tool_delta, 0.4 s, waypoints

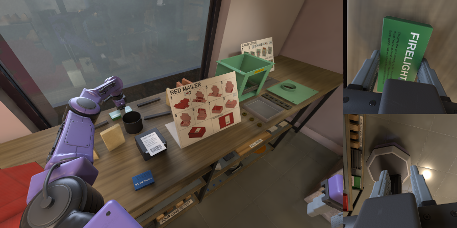R 365 410 93, 0 100 0, 81 0 -59, 36. L -317 604 690, -5 100 7, 59 9 -80, 63. Base. Head 36 42. Camera 1402, 0 67 74, 100 0 0

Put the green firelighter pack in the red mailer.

R500501500500501500500 L499502481500500500497 B500500500
